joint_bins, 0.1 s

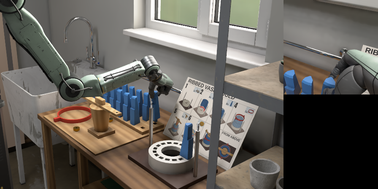R joints 33 23 82 32 -71 -9, 689 -216 183, 16 39 -90, 96 -28 5, 9, tips 20 36 148, 21 75 150, 8 53 77, -13 50 69. Torso joints 738. Camera -701 -1155 814, 75 56 -35, 59 -80 0

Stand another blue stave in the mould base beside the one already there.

129 124 137 121 129 140 0 128 128 128 128 128 128 128 128 128 128 128 128 128
